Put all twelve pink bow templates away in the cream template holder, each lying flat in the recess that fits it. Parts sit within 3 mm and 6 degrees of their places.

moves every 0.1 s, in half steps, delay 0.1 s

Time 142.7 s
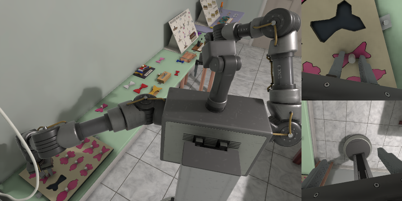C542 R577665481500600500597500477110e614572427 L360758390500600500406500465032e406654367

L500492500
L500476500
L502456504
L505436510
L510432530
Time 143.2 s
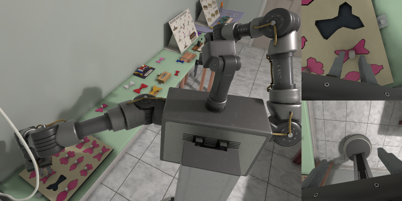C542 R577665481500600500597500477110e614572427 L360752391500600500406500465032e406651366

L519442555502500500500
L529462581
L533480596502500502500
L536492602
L538498602502500500500
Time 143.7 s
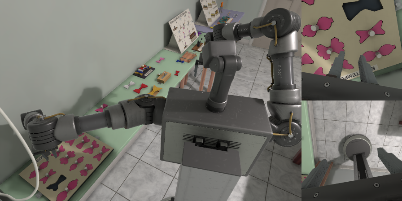C542 R577665481500600500597500477110e614572427 L367741409499600501406499465032e405643368

L538500602e481518547
L538500602502500500500
L536500604504500502500
L536500602
L538500600502500500500
